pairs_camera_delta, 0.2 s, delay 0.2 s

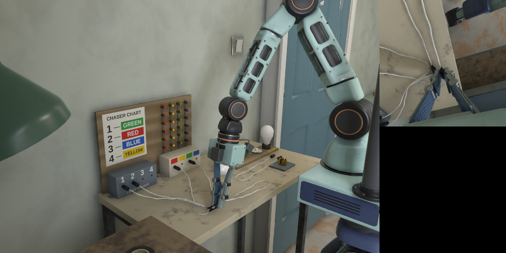R 88 223 974, -13 98 14, 68 20 -70, 12. Base. Camera 523, -1 -96 -27

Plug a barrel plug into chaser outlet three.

position x=-76 y=-44 z=+31 rotation rx=+0.2 ry=+27.9 rz=+7.7 grip=-12 | base forward=+0 left=+0 turn_left=+0.0
